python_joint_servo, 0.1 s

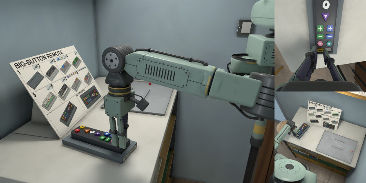R joints -88 102 80 100 -104 -98 0, 622 301 60, 0 0 -100, -23 -97 0, 18. Torso joints 598. Camera 444 846 419, 22 -92 -34, -97 -23 0
arm.servo_j([-1.544, 1.784, 1.393, 1.741, -1.813, -1.711, 0.004])
arm.gripper.move(0.018)
torso.move(0.598)

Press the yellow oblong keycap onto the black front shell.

arm.servo_j([-1.541, 1.782, 1.398, 1.738, -1.813, -1.713, 0.004])
arm.gripper.move(0.011)
